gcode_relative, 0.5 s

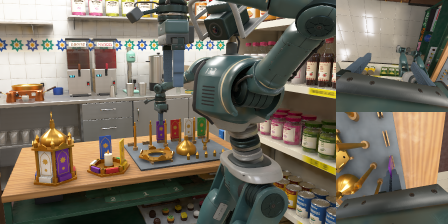R 174 -732 132, 0 0 -100, 17 -99 0, 3. L 305 359 484, 0 0 -100, 0 -100 0, 110. Base. Camera 429 1016 538, -17 -97 -19, -99 17 -1

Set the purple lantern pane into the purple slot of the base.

T1 G91 G1 X1.4 Y1.1 Z38.5 A0.0 B0.0 C0.0 S0.0
